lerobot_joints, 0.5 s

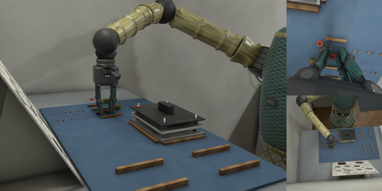R joints 119 27 58 89 -63 -74 -41, 819 -92 35, 0 0 -100, 100 3 0, 27. Torso joints 419. Base. Camera 990 931 342, -28 -93 -24, -96 28 3
{"j1.pos": 119.0, "j2.pos": 26.8, "j3.pos": 57.5, "j4.pos": 88.5, "j5.pos": -62.8, "j6.pos": -74.5, "j7.pos": -41.1, "grip.pos": 24, "t1.pos": 419.1, "forward.pos": 0.0, "left.pos": 0.0, "turn_left.pos": 0.0}

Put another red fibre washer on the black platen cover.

{"j1.pos": 118.9, "j2.pos": 26.8, "j3.pos": 57.4, "j4.pos": 88.6, "j5.pos": -62.9, "j6.pos": -74.1, "j7.pos": -41.0, "grip.pos": 14, "t1.pos": 419.0, "forward.pos": 0.1, "left.pos": 0.0, "turn_left.pos": 0.0}
